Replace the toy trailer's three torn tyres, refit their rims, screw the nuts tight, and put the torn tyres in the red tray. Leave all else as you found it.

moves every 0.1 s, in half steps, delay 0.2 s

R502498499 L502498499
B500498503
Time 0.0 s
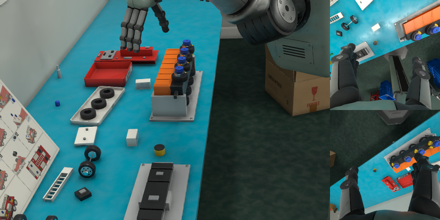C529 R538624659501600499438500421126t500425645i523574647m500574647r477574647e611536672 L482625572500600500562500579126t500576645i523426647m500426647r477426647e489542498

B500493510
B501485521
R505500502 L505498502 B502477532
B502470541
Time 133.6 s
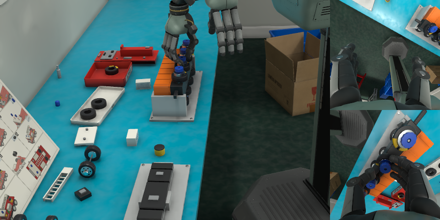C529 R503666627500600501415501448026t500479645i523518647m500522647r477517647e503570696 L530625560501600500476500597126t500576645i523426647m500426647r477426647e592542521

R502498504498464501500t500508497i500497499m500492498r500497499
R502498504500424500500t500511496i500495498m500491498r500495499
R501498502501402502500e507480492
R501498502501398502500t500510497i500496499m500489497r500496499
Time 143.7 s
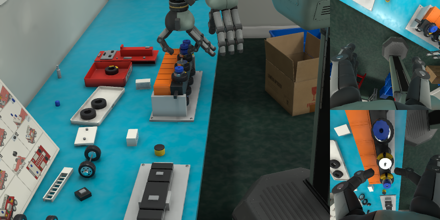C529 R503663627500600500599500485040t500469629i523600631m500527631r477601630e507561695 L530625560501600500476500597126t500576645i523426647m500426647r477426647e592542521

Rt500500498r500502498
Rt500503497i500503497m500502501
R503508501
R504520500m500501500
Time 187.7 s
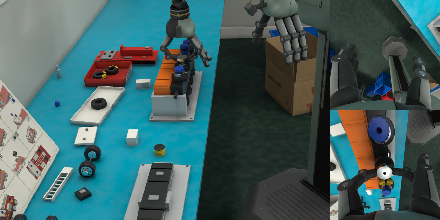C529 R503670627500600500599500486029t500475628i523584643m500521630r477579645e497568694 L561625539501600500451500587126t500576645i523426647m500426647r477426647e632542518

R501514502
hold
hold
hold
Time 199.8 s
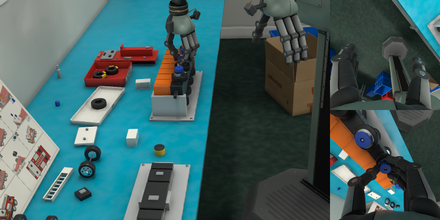C529 R503666627500600500565500424022t500480645i523512645m500520647r477512645e497568696 L561625539501600500451500587126t500576645i523426647m500426647r477426647e632542518

R504500503500604500500e496510500
R504500503499604498500e504488498
R504500503500604500500e503488496
R505498502500604500500
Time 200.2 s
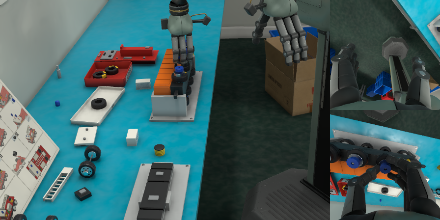C529 R503666627500600500493500400022t500481645i523512645m500520647r477512645e497568696 L561625540501600500451500587126t500576645i523426647m500426647r477426647e632542518

R505500502500604500500e496510500
R503500501498598501500t500506498m500491497
R503500501500560500500t500502499m500497499
R503500501500516500500t500499500m500501500
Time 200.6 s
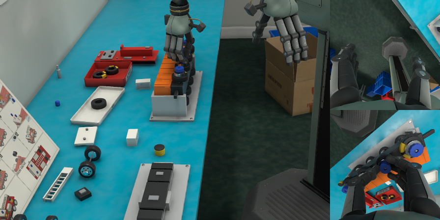C529 R503666627500600500426500433022t500480645i523512645m500520647r477512645e497569696 L561626539501600500451500587126t500576645i523426647m500426647r477426647e632542518

R503498501500458500500i500501500r500501500e502492499
R501498502500414500500t500499500i500502500r500502500
R501498502500392500500t500498500m500500499
R501500502500390500500t500496500i500504500m500502500r500504500e505486496
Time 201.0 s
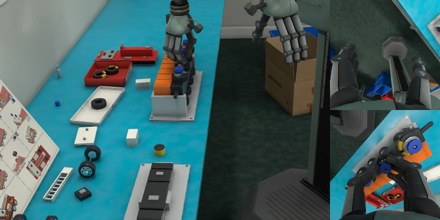C529 R503666627500600500443500418025t500479645i523512645m500522647r477512645e497569696 L561625539501600500451500587126t500576645i523426647m500426647r477426647e632542518

R499498503500392500500t500494500i500508501m500505500r500508501
R501498502501392502500t500496500i500509501m500504500r500509501
R500498500501390502500i500508501m500502499r500508501e505488493
R500498500500390500500i500505501m500499499r500505501
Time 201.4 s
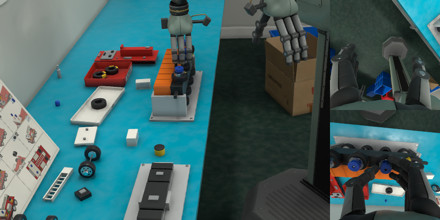C529 R503666627500600500522500402033t500475645i523519645m500526647r477519645e498566695 L561625540501600500451500587126t500576645i523426647m500426647r477426647e632542518

R500498500500392500500e506486495
R500498500501390502500m500499500
R500498500501390502500
R501498502500390500500e505486493
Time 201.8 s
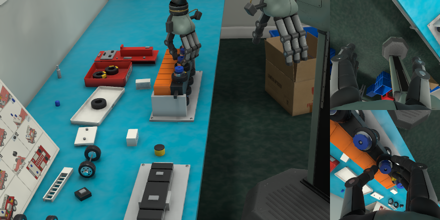C529 R503666627500600500587500450033t500474645i523524646m500525646r477524646e499563694 L561625540501600500451500587126t500576645i523426647m500426647r477426647e632542518

R501498502500390500500
R502498499501390502500
R504500500501390502500
R504498498500390500500e498502496
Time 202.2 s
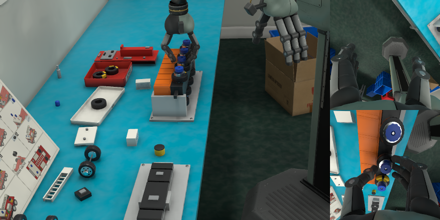C529 R502666627500600500595500530033t500474645i523524646m500525646r477524646e500560693 L561625540501600500451500587126t500576645i523426647m500426647r477426647e632542518

R502498499500390500500
R503498501500390500500
R503498501501390502500
R503498501501390502500e500502496
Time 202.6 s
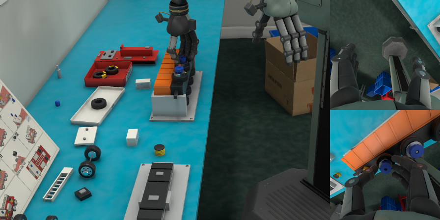C529 R503666627500600500542500591033t500474645i523524646m500525646r477524646e500560693 L561625539501600500451500587126t500576645i523426647m500426647r477426647e632542518

R504498503500390500500
R504500503500392500500
R504498503501390502500
R504498503501390502500e497506499
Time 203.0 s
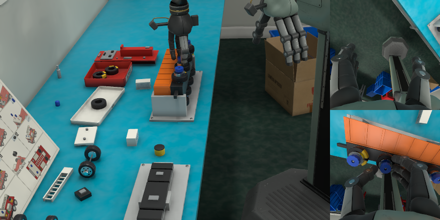C529 R503666627500600500462500592033t500474645i523524646m500525646r477524646e501559693 L561625539501600500451500587126t500576645i523426647m500426647r477426647e632542518

R503498501500392500500
R502500504500392500500t500501500i500499500m500499500r500499500
R502498504500390500500t500505500i500496500m500496500r500496500
R502498504501396502500
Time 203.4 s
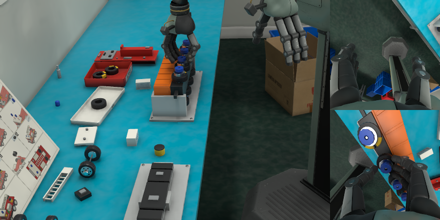C529 R503666627500600500406500535033t500474645i523524646m500525646r477524646e501559693 L561625539501600500451500587126t500576645i523426647m500426647r477426647e632542518

R501498502501438502500t500505500i500496500m500496500r500496500
R501498502500478500500t500505500i500496500m500501500r500496500
Rt500501500i500501500m500499500r500501500
Rt500504499i500499500m500497500r500499500
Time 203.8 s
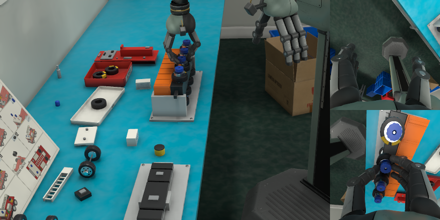C529 R503666627500600500401500486025t500479645i523519646m500522647r477519646e502557692 L561625539501600500451500587126t500576645i523426647m500426647r477426647e632542518

R503500501500508500500t500508497i500498499m500494499r500498499
R502500499500546500500t500507497m500495499
R502498499500588500500t500508497i500496499m500493498r500496499
R500498500500606500500
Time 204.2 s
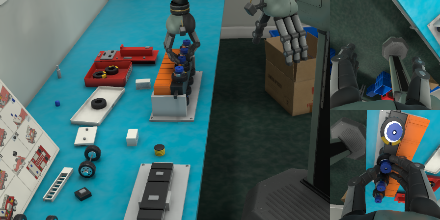C529 R504666627500600500400500501023t500482644i523517646m500522647r477518646e501558693 L561625539501600500451500587126t500576645i523426647m500426647r477426647e632542518

R500500500500610500500t500508497i500497500m500492498r500497500e492514502
R500498500498610501500t500510497
R500498500498610501500t500511496i500498499r500498499
R498498501499608498500i500498499m500491497r500498499e494512501
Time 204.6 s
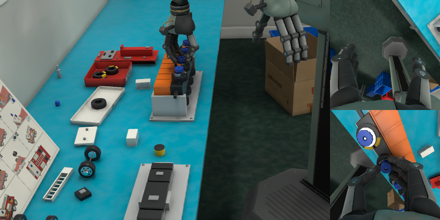C529 R503666627500600500432500573023t500482644i523514645m500522647r477515645e500562693 L561625539501600500451500587126t500576645i523426647m500426647r477426647e632542518

R499500503499610498500i500498499m500490497r500498499
R499500503500610500500
R500498504500610500500r500499500e495512503
R500498504500608500500
